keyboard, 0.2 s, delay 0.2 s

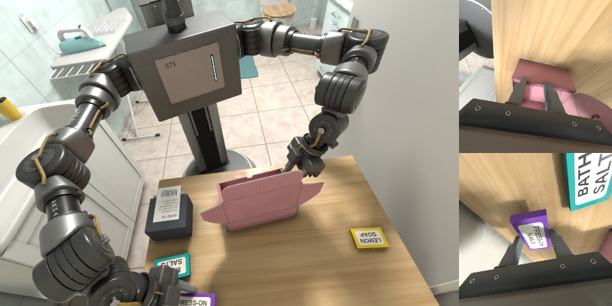R -166 595 47, 46 88 -8, 3 8 100, 54. L 117 564 362, -37 92 -8, 20 0 -98, 36. Base. Camera 645, -9 76 64, 99 12 0

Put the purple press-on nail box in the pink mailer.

R> a23 r25 w43 q2 x4
